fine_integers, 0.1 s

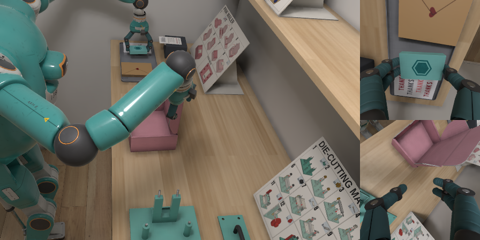R 531 -244 1099, 20 47 -86, 55 68 49, 53, tips 0 -36 145, 12 35 147, -12 34 146. L 490 504 890, 2 0 -100, -100 -7 -2, 80, tips 0 52 146, 12 -45 147, -12 -45 147. Base. Camera 292 -1074 1723, 22 75 -62, 97 -18 13
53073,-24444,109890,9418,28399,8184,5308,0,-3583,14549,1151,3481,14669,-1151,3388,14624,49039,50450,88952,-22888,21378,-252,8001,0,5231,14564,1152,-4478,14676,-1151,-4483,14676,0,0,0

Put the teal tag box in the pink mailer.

53069,-24446,109910,9417,28394,8186,5371,0,-3555,14491,1151,3503,14663,-1152,3415,14628,48737,49320,93152,-22915,21394,-251,6450,0,4140,14528,1152,-3576,14571,-1152,-3784,14674,-8,-4,0
